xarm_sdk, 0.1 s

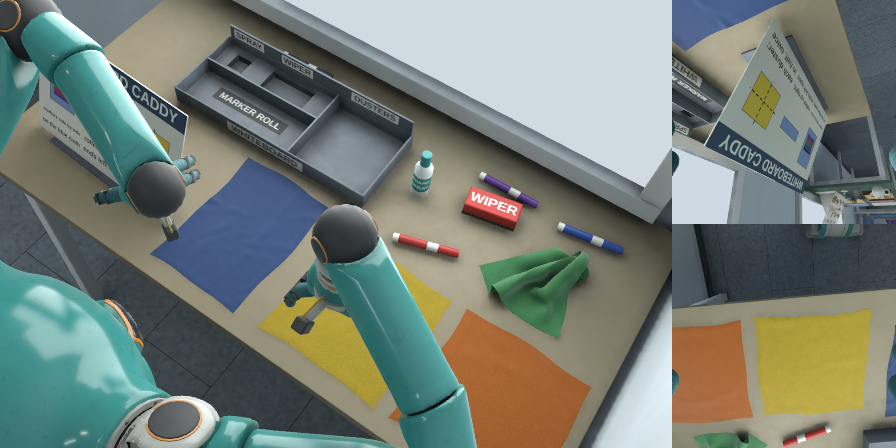R 335 -281 334, 0 1 -100, 0 100 1, 126, tips 0 -75 146, 12 74 147, -12 74 147. L 351 103 314, 30 57 -76, -88 47 1, 126, tips 0 75 145, 12 -74 147, -12 -74 147. Base. Camera -14 -513 1264, 43 30 -85, 61 -80 3
right.set_servo_cartesian([335.4, -281.3, 333.8, 179.5, 0.0, -180.0])
right.set_gripper_position(850)
right.move_thumb(0.0, -74.9, 145.6)
right.move_index(11.5, 73.6, 146.7)
right.move_middle(-11.5, 73.6, 146.7)
left.set_servo_cartesian([351.4, 102.7, 314.1, 179.5, 40.2, -118.5])
left.set_gripper_position(850)
left.move_thumb(0.0, 75.1, 145.4)
left.move_index(11.5, -74.0, 146.6)
left.move_middle(-11.5, -74.0, 146.6)
base.move(0.0, 0.0, 0.0)

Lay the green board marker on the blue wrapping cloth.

right.set_servo_cartesian([337.1, -280.6, 334.0, 179.5, 0.0, -180.0])
left.set_servo_cartesian([353.2, 103.4, 314.0, 179.5, 40.1, -118.5])
base.move(22.8, 8.2, -1.2)
